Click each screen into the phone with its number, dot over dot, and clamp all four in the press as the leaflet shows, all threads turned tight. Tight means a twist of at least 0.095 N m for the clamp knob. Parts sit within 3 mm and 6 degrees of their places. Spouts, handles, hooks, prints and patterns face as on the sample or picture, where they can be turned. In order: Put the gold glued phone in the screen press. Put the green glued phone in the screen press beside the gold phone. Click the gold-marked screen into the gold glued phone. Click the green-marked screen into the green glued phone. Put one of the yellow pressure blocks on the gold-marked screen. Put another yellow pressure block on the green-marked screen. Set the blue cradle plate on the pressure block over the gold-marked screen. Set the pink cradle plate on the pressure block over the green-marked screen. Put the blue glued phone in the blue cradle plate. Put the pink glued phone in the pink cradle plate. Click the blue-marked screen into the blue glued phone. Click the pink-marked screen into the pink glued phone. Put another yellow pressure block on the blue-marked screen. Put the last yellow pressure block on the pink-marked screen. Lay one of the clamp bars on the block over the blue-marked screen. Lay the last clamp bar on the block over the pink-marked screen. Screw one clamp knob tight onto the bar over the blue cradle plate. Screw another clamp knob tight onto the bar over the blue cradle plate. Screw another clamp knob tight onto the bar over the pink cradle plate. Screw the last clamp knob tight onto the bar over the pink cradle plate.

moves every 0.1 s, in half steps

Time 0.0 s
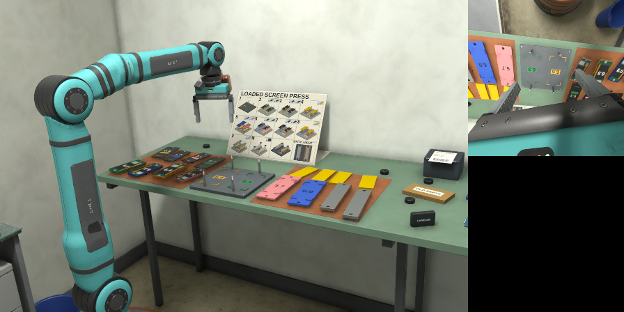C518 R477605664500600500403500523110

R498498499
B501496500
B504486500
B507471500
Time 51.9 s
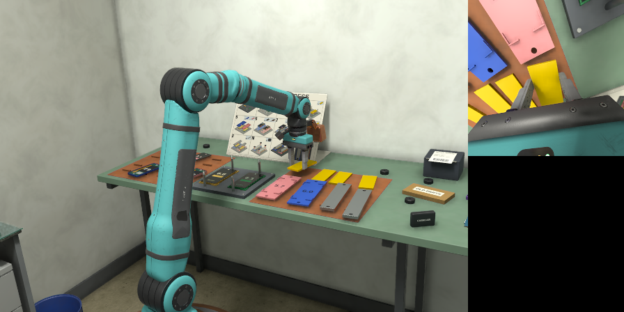C518 R550659688500600500430500571051

R392422495500490500500
R374442493500490500500
R367454493500490500500
R363466491500490500500
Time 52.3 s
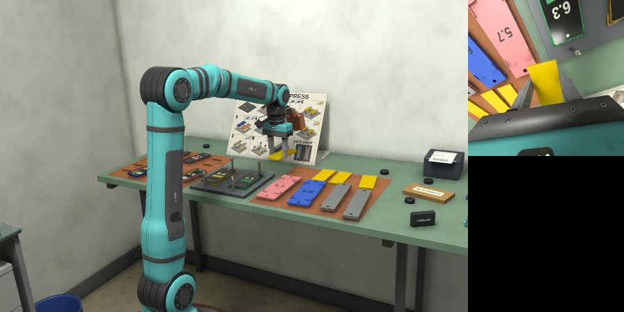C518 R530647687500600500425500567051

R363472493500490500500
R361478492499488502500
R361480492499488502500
R361484492501488503500
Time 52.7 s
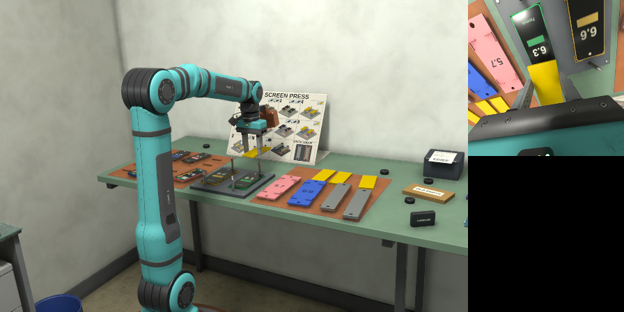C518 R506643686501600500421501561051

R361492492502490501500
R363510493502490501500
R369530493499490502500
R394560495499490502500
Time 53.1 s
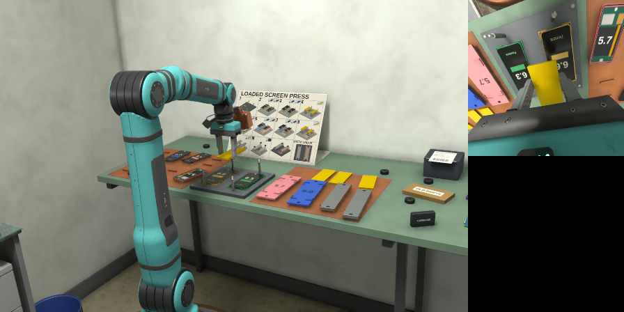C518 R482644685501600500417501556051

R423582497
R456584498
R480566497
R494536498
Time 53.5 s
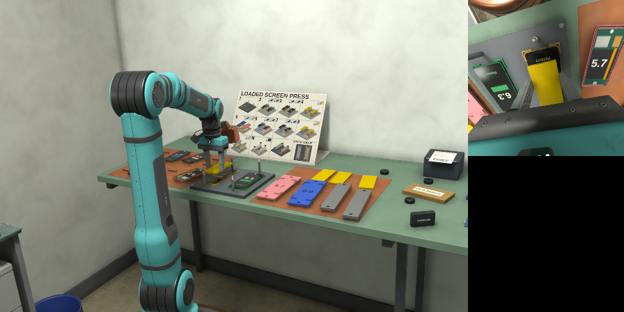C518 R472658685500600500416500554051

hold
R501502498
hold
hold
R500506500
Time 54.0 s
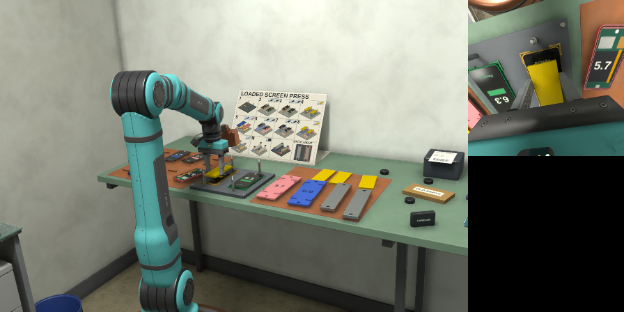C518 R472660685500600500416500554051

R501516498
R499520497500498500500
R499516497
R498508499
